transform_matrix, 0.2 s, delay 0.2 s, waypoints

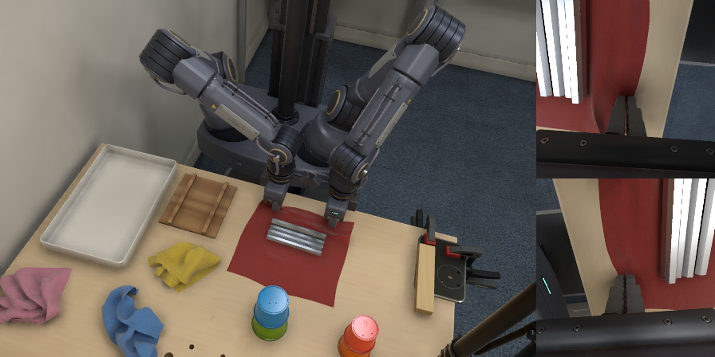R 328 84 13, 0 0 -100, 100 -1 0, 3. L 325 232 13, 0 0 -100, -100 0 0, 2. Base. Camera 1049 234 988, -63 -16 -76, -31 95 6
right matrix: 0.006 1.000 0.001 0.328 1.000 -0.006 0.004 0.084 0.004 0.001 -1.000 0.013; gripper: 0.003
left matrix: 0.003 -1.000 0.001 0.325 -1.000 -0.003 0.004 0.232 -0.004 -0.001 -1.000 0.013; gripper: 0.002
base: 0.000 0.000 0.000

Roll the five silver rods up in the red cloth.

right matrix: -0.002 1.000 -0.005 0.330 1.000 0.002 -0.003 0.083 -0.003 -0.005 -1.000 0.011; gripper: 0.000
left matrix: -0.006 -1.000 -0.002 0.327 -1.000 0.006 -0.001 0.233 0.001 0.002 -1.000 0.011; gripper: 0.000
